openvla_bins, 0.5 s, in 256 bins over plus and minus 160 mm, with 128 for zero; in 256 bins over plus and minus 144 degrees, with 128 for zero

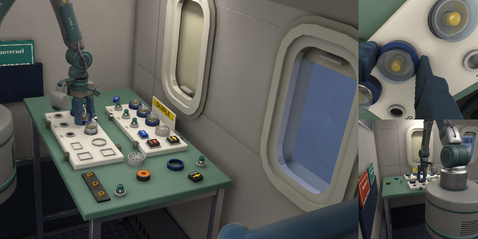R -377 6 1641, -9 91 41, -48 32 -82, 57. Base. Camera 755, 9 -91 -41

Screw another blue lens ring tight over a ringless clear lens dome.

119 119 148 122 178 151 148 128 128 128
